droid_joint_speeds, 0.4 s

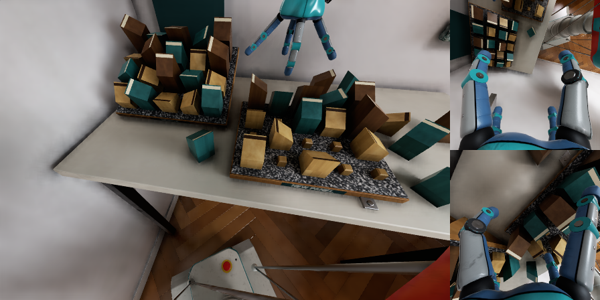R joints 65 67 -68 102 -95 82 83, 458 -321 147, 0 0 -100, -83 56 0, 108, tips 0 -60 124, 96 0 109, 0 61 124, -94 0 111. L joints 129 26 -84 53 -53 106 -95, 449 14 515, 0 0 -100, -89 -45 0, 126, tips 0 73 123, 73 0 123, 0 -73 123, -73 0 123. Torso joints 492. Base. Head -23 50. Camera 148 -30 281, 59 -25 -77, -39 -92 0

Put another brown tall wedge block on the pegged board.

[-0.11, 0.22, 0.04, -0.05, 0.06, -0.08, -0.24, 0.33, 0.000, 0.020, -0.001, 0.000, 0.000, 0.000, 0.000, -0.039, 0.000, 0.000, 0.000, 0.000, 0.00, 0.00, 0.00, 0.00, 0.00, 0.00, 0.00, 0.00, 0.000, 0.000, 0.000, 0.000, 0.000, 0.000, 0.000, 0.000, 0.000, 0.000, 0.000, 0.000, 0.000, 0.000, 0.000, 0.000, 0.00, 0.00]
